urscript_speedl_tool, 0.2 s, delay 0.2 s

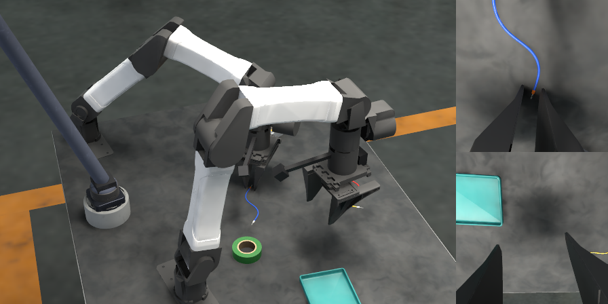R 168 1018 1129, 0 100 1, -47 -1 88, 75. L 35 1140 1348, 1 100 2, -92 0 38, 20. Camera 1152, -1 61 79, 100 2 0

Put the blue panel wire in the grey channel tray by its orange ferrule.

speedl(in_tool([0.000, 0.000, 0.000, 0.00, 0.00, 0.00]), a=5) # right
rq_move(0) # right
speedl(in_tool([0.000, 0.000, 0.000, 0.00, 0.00, 0.00]), a=5) # left
rq_move(255) # left
